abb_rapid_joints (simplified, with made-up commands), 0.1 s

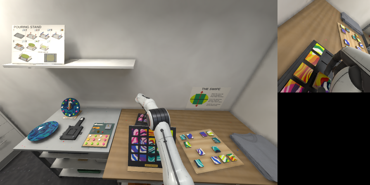R joints -13 57 57 -60 99 92, 744 45 42, -1 8 -100, -20 -98 -8, 22, tips 24 37 155, 24 97 157, 9 64 89, -15 61 79, -31 59 72. Torso joints 500. Base. Camera 33 159 792, 87 2 -50, 3 -100 0
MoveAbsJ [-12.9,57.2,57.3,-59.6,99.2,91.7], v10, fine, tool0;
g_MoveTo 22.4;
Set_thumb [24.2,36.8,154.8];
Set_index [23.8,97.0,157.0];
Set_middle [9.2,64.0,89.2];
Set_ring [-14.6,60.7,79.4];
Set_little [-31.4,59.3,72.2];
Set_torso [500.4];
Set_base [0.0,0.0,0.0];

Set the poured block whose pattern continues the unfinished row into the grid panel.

MoveAbsJ [-12.9,58.0,56.4,-59.8,99.9,91.0], v40, fine, tool0;
g_MoveTo 7.4;
Set_thumb [24.7,46.3,151.9];
Set_index [25.7,86.8,152.8];
Set_middle [9.3,63.1,89.6];
Set_ring [-14.8,60.7,79.6];
Set_little [-30.8,59.2,72.3];
Set_base [0.1,-0.2,0.0];
